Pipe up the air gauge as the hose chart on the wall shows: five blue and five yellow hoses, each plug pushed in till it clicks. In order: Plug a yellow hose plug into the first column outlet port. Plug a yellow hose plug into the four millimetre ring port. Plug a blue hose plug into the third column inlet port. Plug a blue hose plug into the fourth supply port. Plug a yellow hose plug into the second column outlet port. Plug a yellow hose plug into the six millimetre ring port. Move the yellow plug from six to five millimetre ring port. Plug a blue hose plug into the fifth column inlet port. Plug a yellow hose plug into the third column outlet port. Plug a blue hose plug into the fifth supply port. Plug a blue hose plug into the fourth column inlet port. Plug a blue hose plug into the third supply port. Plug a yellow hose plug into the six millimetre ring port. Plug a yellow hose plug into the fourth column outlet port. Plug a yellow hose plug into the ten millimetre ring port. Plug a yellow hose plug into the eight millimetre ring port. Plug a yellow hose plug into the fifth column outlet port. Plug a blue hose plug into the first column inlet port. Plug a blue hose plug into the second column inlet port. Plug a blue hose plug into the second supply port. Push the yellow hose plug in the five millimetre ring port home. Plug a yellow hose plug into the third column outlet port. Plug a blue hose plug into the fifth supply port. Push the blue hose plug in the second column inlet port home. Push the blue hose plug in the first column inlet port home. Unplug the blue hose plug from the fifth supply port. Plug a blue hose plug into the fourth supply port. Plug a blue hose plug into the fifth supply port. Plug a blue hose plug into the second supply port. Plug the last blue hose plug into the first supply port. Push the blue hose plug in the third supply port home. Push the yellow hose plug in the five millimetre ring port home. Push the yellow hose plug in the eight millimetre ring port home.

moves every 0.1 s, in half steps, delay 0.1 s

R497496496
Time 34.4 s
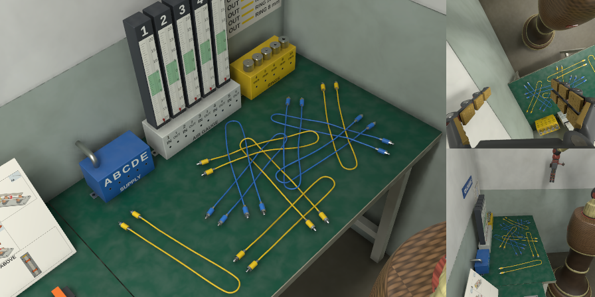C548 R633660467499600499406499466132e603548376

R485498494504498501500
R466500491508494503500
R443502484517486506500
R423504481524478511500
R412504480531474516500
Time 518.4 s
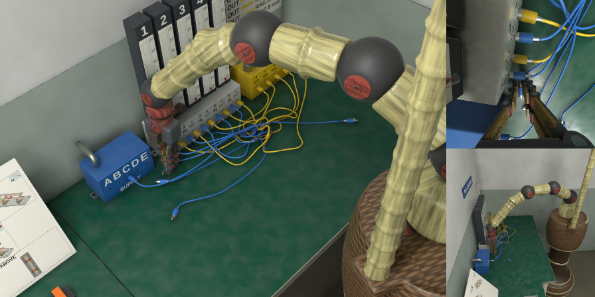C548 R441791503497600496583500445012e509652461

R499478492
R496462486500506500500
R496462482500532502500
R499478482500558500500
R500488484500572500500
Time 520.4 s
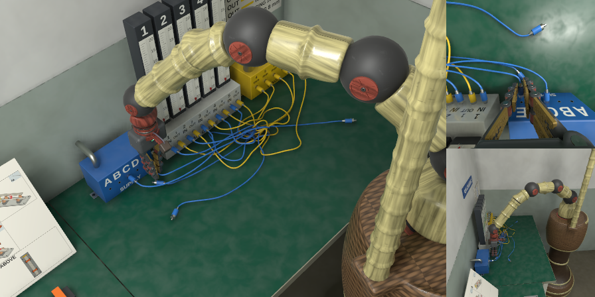C548 R434781491497600504428501431012e506643450

hold
R496494503498500500500
R493494505
R491494507498502500500
R493496509
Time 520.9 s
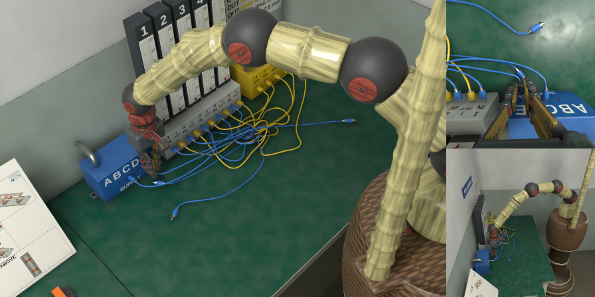C548 R432781492498600502427500431012e506644451

R491492511
R488492512
R484490516
R482490519
R482490519
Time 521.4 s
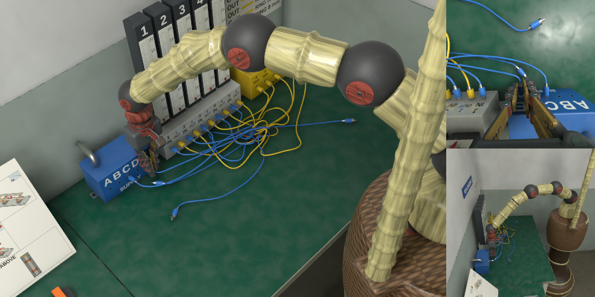C548 R431781494499600501427500432012e505648452

R490490512
R496492503
R503494495
R505494495
hold
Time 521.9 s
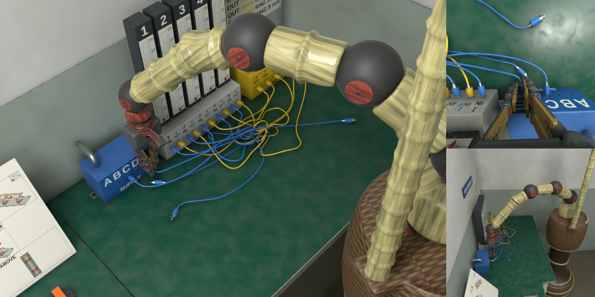C548 R430781495498600502427499432012e505648452

R505494495500500500500
hold
hold
hold
hold
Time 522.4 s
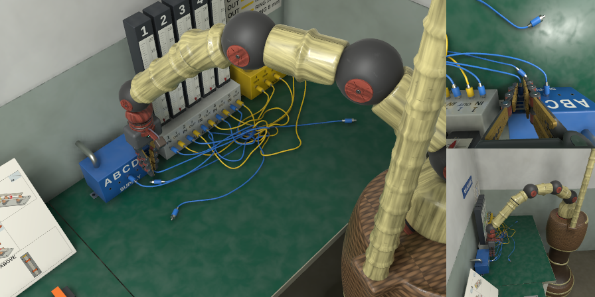C548 R430781495497600502427499431012e505646452

hold
R505494495500500500510
R505494495500500500506
hold
hold
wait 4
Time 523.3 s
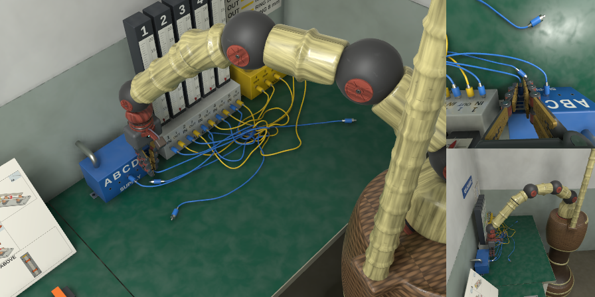C548 R431781495497600502427500432013e505646452

hold
hold
hold
hold
R502494500
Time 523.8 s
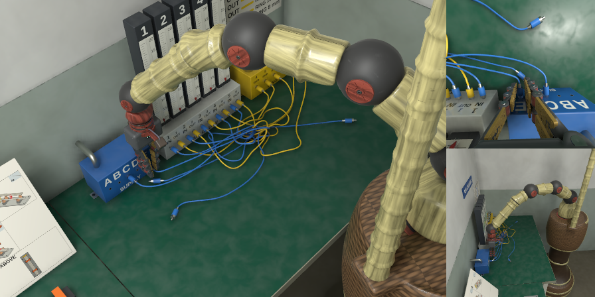C548 R431781494498600502427500431018e505646452

hold
hold
R504474501
R509452505
R521440517
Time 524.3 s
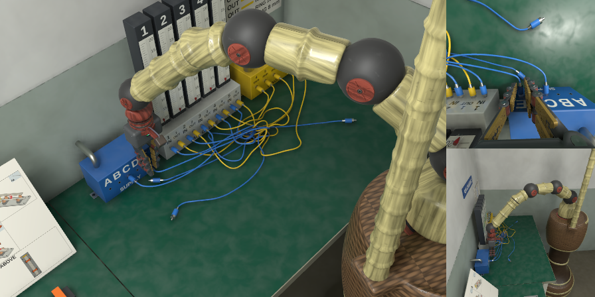C548 R431778495497600502427499431018e506645452

R540448529
R559464548
R575480562502502500500
R582492569
R580496569
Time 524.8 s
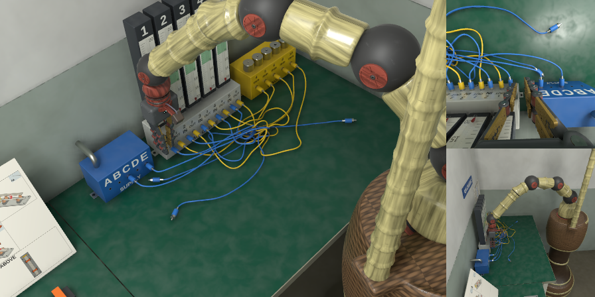C548 R445769507497600503427500432018e514634457

R573508560500502500500
R561518548
R536526529502500500500
R516528510
R506518499
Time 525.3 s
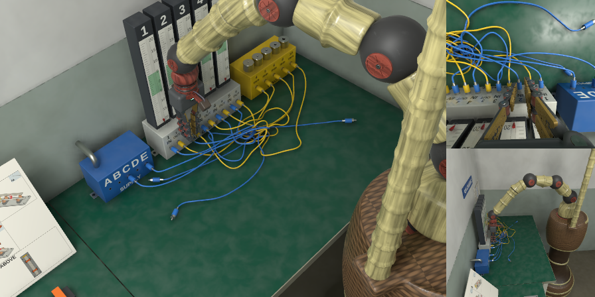C548 R460774519496600503426499433018e522633466

hold
hold
hold
hold
hold
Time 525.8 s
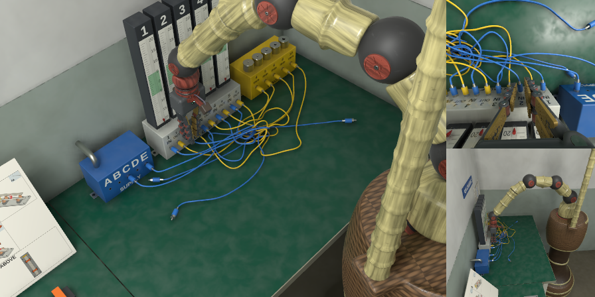C548 R460776519497600503426500433018e521635466

R502508502
R502522502
R504526501
R504522499
R504510499
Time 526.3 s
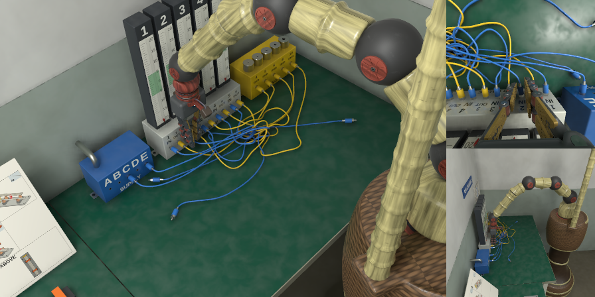C548 R460781520497600503426500433018e520638467

hold
Re493504507
hold
hold
R500494500
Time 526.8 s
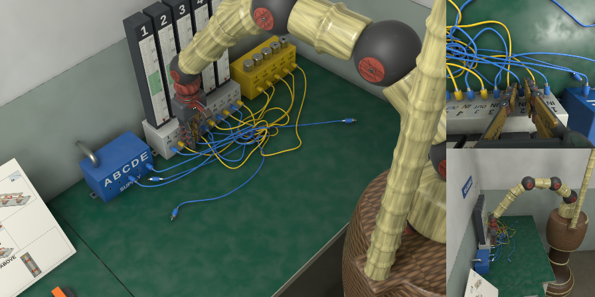C548 R460782520497600503426500433018e520639468

R498492500500500500482
R498492500
hold
hold
hold
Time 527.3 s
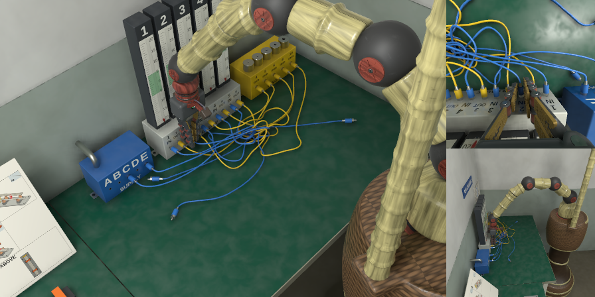C548 R459781520497600503426500433014e520639468

hold
hold
hold
hold
hold
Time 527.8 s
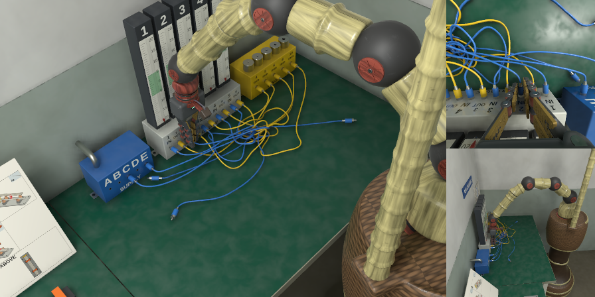C548 R459781520497600503427500432012e520639468

R504496499
R502496500500500502500
R500496502
R497494506
R493492511
R488490516
hold
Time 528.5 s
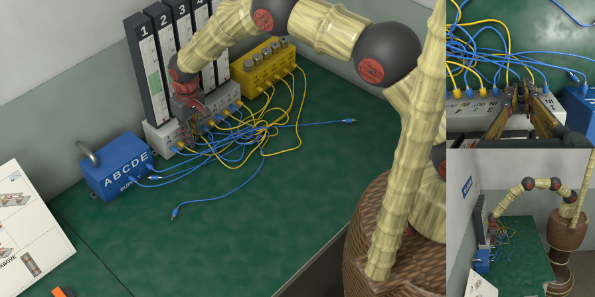C548 R459781520497600502427499432012e520640468

R491492511
R499494504
R504496497
R506496497
R506496497
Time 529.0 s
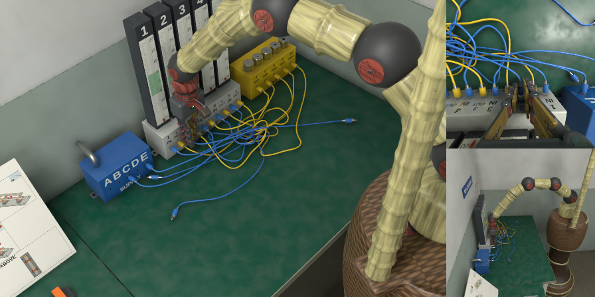C548 R459781521496600503427499432012e520640468

hold
hold
R506496497500500500510
R506496497500500500506
hold
hold
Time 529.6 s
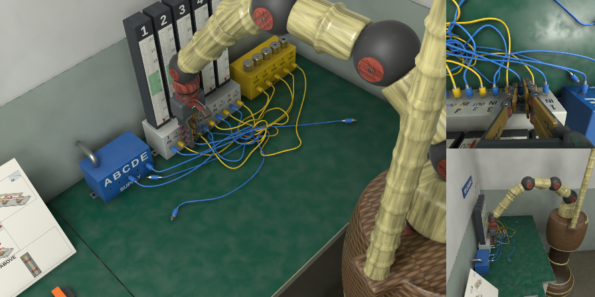C548 R459782521496600503427499432012e520639468

hold
hold
hold
hold
hold
hold
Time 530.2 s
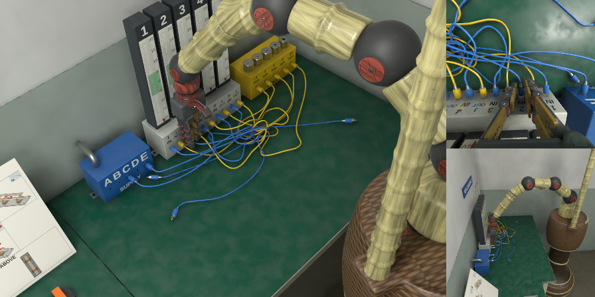C548 R459782520496600503427499432018e520639468

hold
R502470498
R497444494
R483432480
R473444463500502498500
R461474451
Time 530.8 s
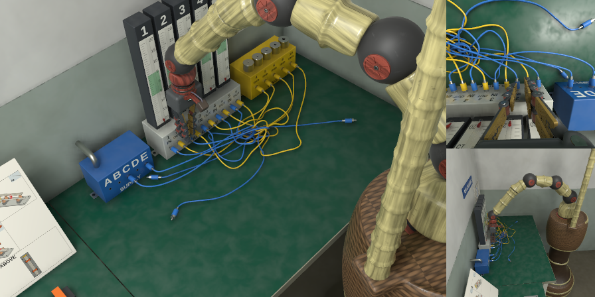C548 R457771518496600503427499432018e521633465

R454504448
R471530464500500500500
R488532486
R502520498
R504502499
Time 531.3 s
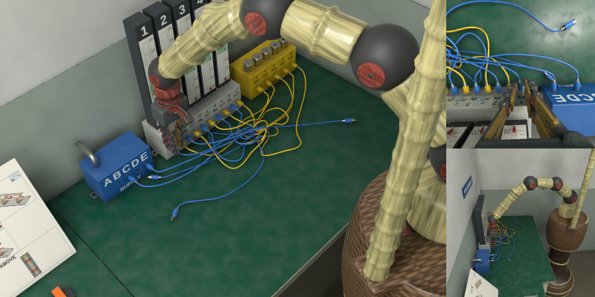C548 R448776509497600504426500433018e515635460

hold
hold
hold
hold
R504510499
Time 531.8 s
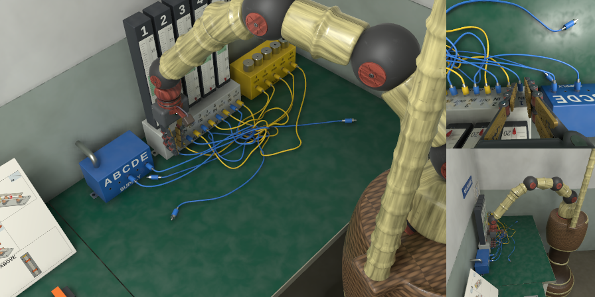C548 R448776509496600504426500432018e515636460

R504522499
R504526497
R504520497
R504510497
hold
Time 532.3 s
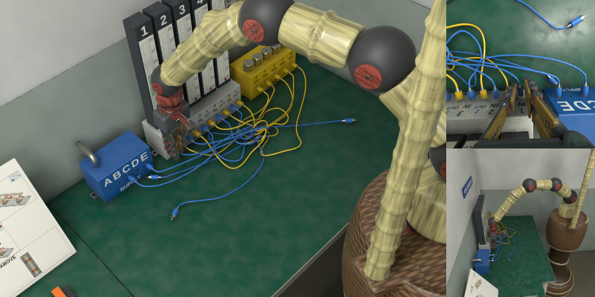C548 R449782509497600503426500433018e514640461

hold
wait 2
R500494502
R499494504502500502482
R498494502
hold
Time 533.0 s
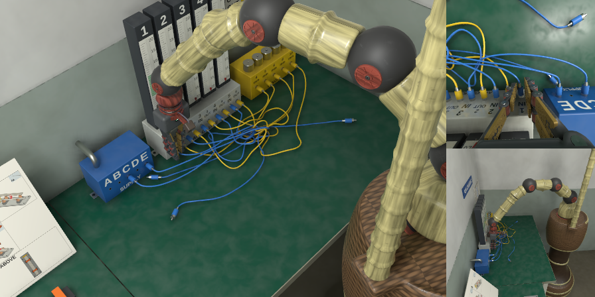C548 R448782510496600504426500433018e514640461

hold
hold
hold
hold
hold
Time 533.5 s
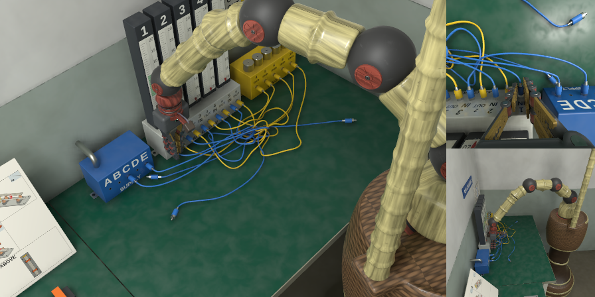C548 R448782510496600504426500432013e514640461

hold
hold
hold
R502496500500500500500
R501494504
R495492509
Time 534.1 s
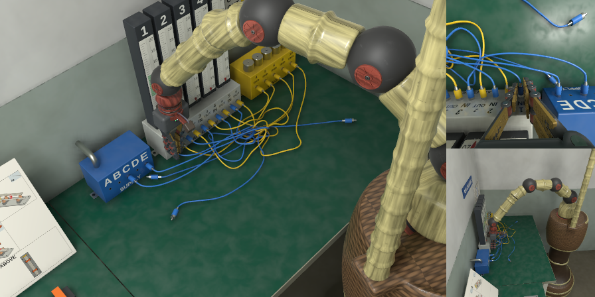C548 R448782510496600504427500432012e514640461

R492492513
R486492518
hold
hold
R499494504
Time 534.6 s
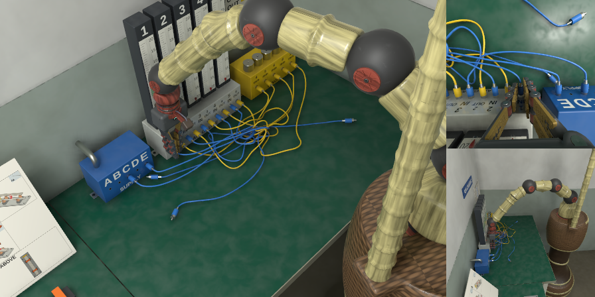C548 R447781510497600503427500432012e513643462

R504496497
R506496497
R506496497
hold
hold
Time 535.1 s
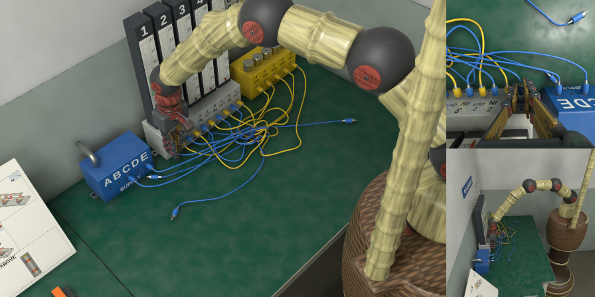C548 R447782510496600504427500432012e514641461

R506496497500500500510
R506496497500500500506
hold
hold
hold
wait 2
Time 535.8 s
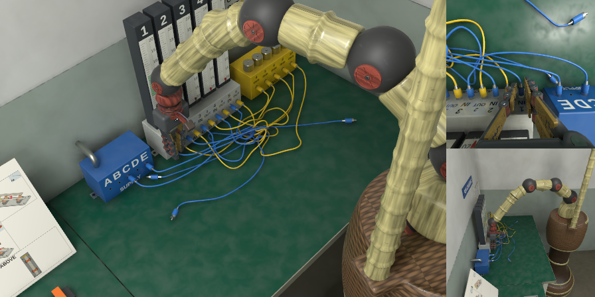C548 R448782510496600504427500432018e514640461

hold
hold
R502474498
R499452494
R488438486
R478444473
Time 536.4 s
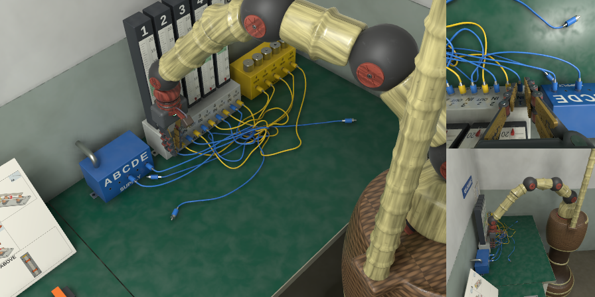C548 R447776509495600504427500432018e515637460

R459460453
R445480439500502498500
R443502437
R454518448
R475526469
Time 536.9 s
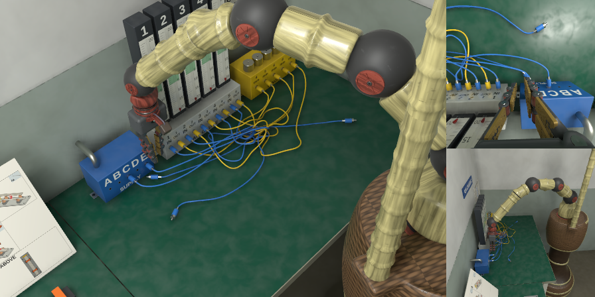C548 R434771496497600504426501433018e510635452

R494526489498500502500
R502514498
R504502499
hold
hold
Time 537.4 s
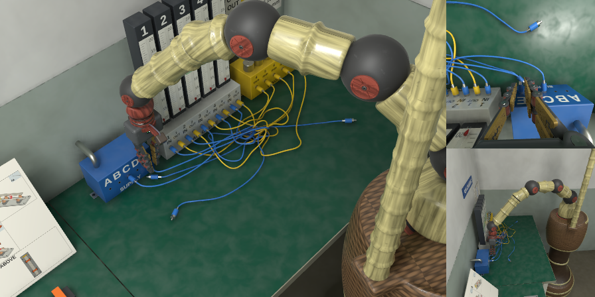C548 R432776494496600504426500433018e507640451

hold
hold
R498508502
R497520506
R499526504
R500522502500500500482
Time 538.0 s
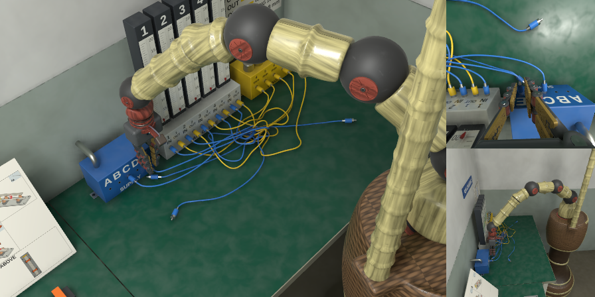C548 R431778494496600504426500433018e506643451

R502510500
R504500497
hold
hold
hold
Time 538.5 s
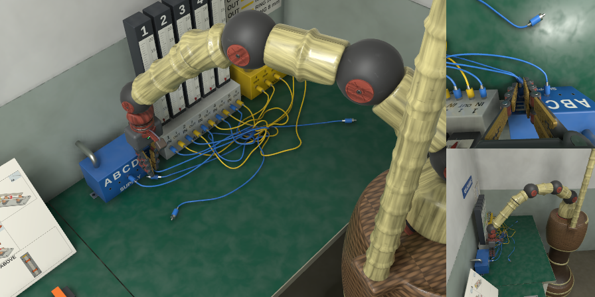C548 R431782495496600504426500433013e505646452

hold
hold
R507494495
R511494492
R514494488
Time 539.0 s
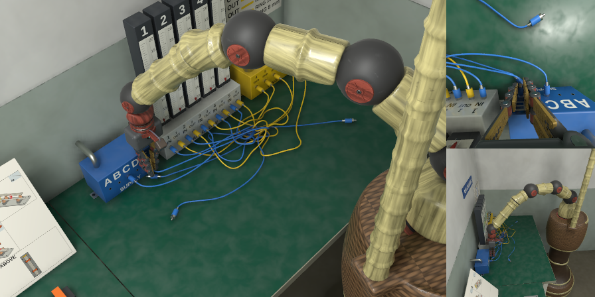C548 R430782495496600504426500432012e505645452

R518494483
R522494481
R522494481
R525488476
R534484467500498500500
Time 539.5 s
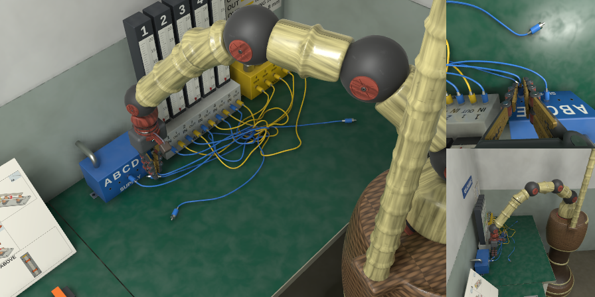C548 R434781491496600504426500433012e506642450

R543482460500482500500
R550486457500466498500
R549490459500454498500
R545494463500446500500
R546496467500442498500
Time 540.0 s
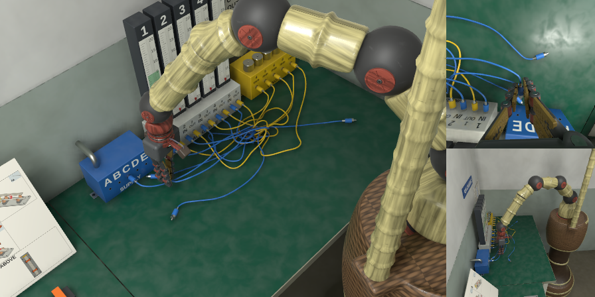C548 R445778481495600503443500418012e511631446

R544498468500440498500
R544498468500440498500
R544498470500438500500
R542500470500438500500
R542500470500438498500
